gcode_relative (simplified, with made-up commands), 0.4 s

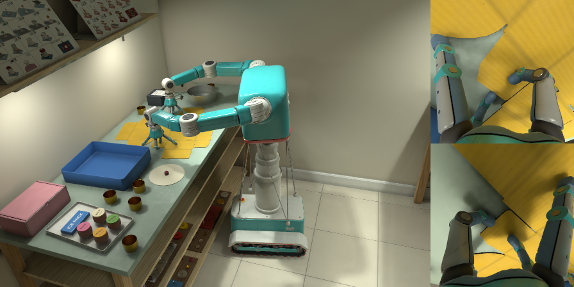R 610 -194 4, 0 13 -99, -2 99 13, 32, tips 0 -24 113, 96 0 109, 0 22 111, -96 0 109. L 601 161 3, 0 -11 -99, 3 -99 11, 32, tips 0 22 111, 95 0 110, 0 -24 113, -97 0 108. Base. Camera -29 1883 1084, 15 -84 -52, -99 -13 -8

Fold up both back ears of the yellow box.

T1 G91 G1 X-0.6 Y10.6 Z15.6 A0.0 B0.0 C0.0 S17.5
T1 M100 (thumb) 0.0 1.1 -0.5
T2 G91 G1 X-0.3 Y5.7 Z16.1 A0.0 B0.0 C0.0 S18.6
T2 M100 (middle) 0.0 0.8 -1.0
